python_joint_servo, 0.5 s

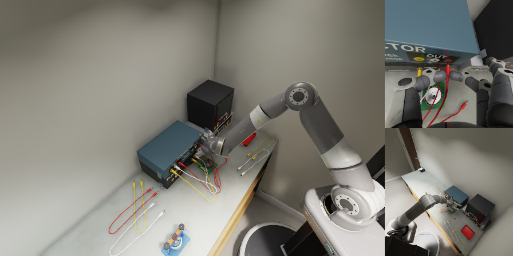R joints 75 50 33 109 68 -50 25, 446 -578 139, 17 -72 -68, -78 -51 35, 4, tips 0 -17 158, 30 93 176, 0 11 161, -30 93 176. Torso joints 821. Base. Camera 671 211 1017, -15 -73 -67, -98 20 -1
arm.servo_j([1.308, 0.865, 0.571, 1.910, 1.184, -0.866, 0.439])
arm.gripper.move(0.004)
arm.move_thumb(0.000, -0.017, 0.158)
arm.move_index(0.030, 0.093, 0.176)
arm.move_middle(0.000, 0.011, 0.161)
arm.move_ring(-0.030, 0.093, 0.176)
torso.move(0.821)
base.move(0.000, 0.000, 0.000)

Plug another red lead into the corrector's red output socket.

arm.servo_j([1.328, 0.882, 0.577, 1.937, 1.077, -0.925, 0.565])
arm.gripper.move(0.000)
arm.move_thumb(0.000, -0.006, 0.151)
arm.move_index(0.030, 0.094, 0.176)
arm.move_middle(0.000, -0.006, 0.150)
arm.move_ring(-0.030, 0.094, 0.176)
